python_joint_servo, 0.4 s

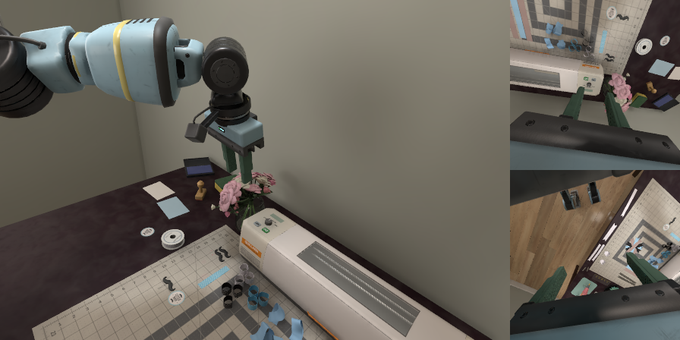R joints 159 -2 -68 75 -57 115 -89, 360 60 1188, 0 0 -100, 0 100 0, 110. L joints 2 136 18 63 125 -82 36, 558 571 1059, 12 17 -98, -67 74 4, 39. Torso joints 314. Camera 586 92 1333, 1 87 -49, 100 3 6
right.servo_j([2.776, -0.039, -1.192, 1.302, -1.000, 2.009, -1.547])
right.gripper.move(0.110)
left.servo_j([0.033, 2.371, 0.310, 1.097, 2.177, -1.432, 0.624])
left.gripper.move(0.039)
torso.move(0.314)

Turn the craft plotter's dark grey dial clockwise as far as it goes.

right.servo_j([2.775, -0.039, -1.192, 1.301, -1.000, 2.009, -1.547])
left.servo_j([-0.286, 2.421, 0.360, 0.856, 2.181, -1.285, 0.826])
left.gripper.move(0.031)
